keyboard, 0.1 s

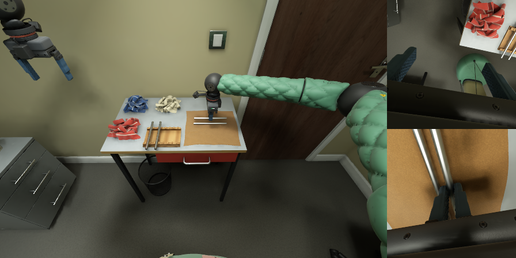R 95 586 648, 0 100 0, -1 0 100, 11. L -501 279 524, 0 100 0, 100 0 0, 110. Base. Head 0 46. Camera 1417, 0 72 69, 100 0 0

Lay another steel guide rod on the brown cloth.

R> f4 x11
